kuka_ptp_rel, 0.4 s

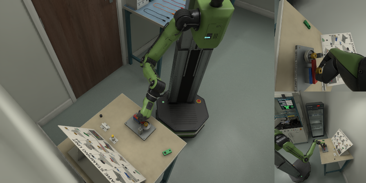R joints 6 35 110 -81 0, 493 -433 77, -6 -57 -82, 100 -9 -1, 10, tips 15 29 124, 15 62 126, 7 45 62, -10 43 55. Torso joints 742. Camera 1076 -431 1075, -61 -1 -79, 1 100 -2

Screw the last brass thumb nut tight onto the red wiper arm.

PTP_REL {A1 0.07, A2 -0.06, A3 -0.18, A4 0.10, A5 -0.07}
GRIP(10.8)
SET_thumb({thumb_x -1.3, thumb_y -9.9, thumb_z 2.0})
SET_index({index_x -1.1, index_y 11.2, index_z 2.1})
